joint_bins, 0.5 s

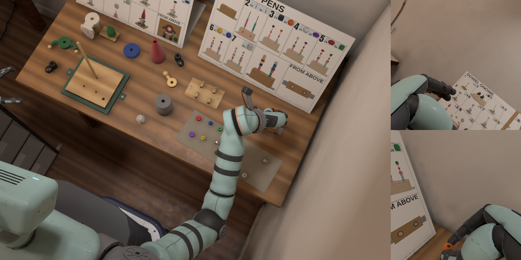R joints 39 24 0 91 22 -107 129, 626 -367 149, 56 9 -82, 17 -99 1, 3, tips 13 28 104, 13 50 106, 6 38 54. L joints -35 32 13 137 53 -3 72, 350 329 210, 72 -69 -1, -69 -72 -9, 81, tips 13 10 103, 18 -89 104, 3 -89 105. Torso joints 246. Base. Camera 141 -353 1368, 26 13 -96, 44 -90 -1

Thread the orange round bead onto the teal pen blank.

121 131 118 120 122 146 133 0 128 128 128 128 128 128 128 128 128 128 128 128 128 128 128 128 255 128 128 128 128 128 128 128 128 128 128 128 128 128
